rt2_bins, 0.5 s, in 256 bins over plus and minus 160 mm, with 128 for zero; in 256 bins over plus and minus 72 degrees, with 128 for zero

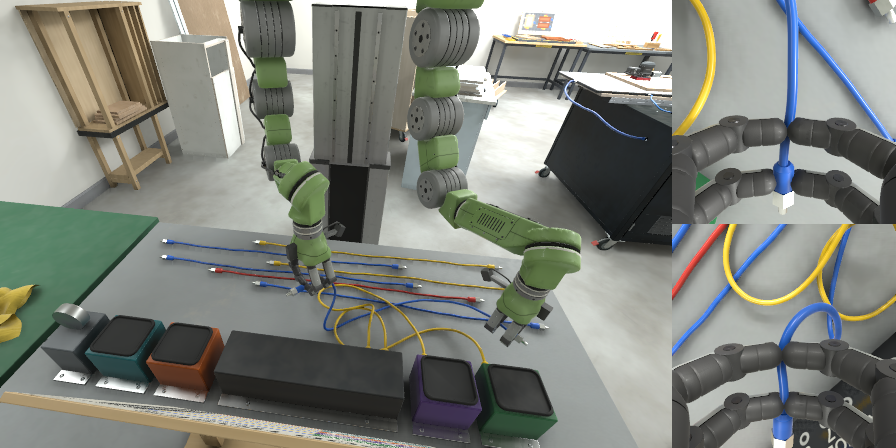R 424 -37 109, 8 7 -99, 71 70 10, 0, tips 18 -8 131, 18 7 131, -18 7 131, -18 -8 131. L 448 400 59, -5 5 -100, -71 70 7, 0, tips 19 9 130, 18 -7 130, -18 -12 129, -18 12 130. Base. Camera 899 58 662, -79 -8 -61, -12 99 3

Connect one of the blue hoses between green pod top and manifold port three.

0 141 191 83 133 123 187 255 128 128 128 128 128 128 128 128 128 128 128 128 146 125 115 124 125 71 255 128 128 128 128 128 128 128 128 128 128 128 128 128 128 128
